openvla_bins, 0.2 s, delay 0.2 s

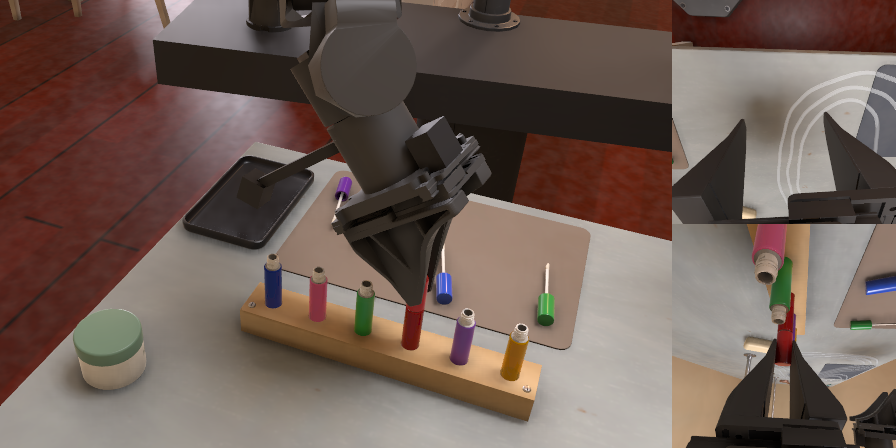R 61 49 579, 51 83 20, 52 -49 70, 15. L 428 -16 666, 0 81 59, 97 14 -19, 75. Camera 471, 4 -80 -60

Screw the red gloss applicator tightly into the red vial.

129 128 128 125 178 165 41 128 128 128 128 128 128 255
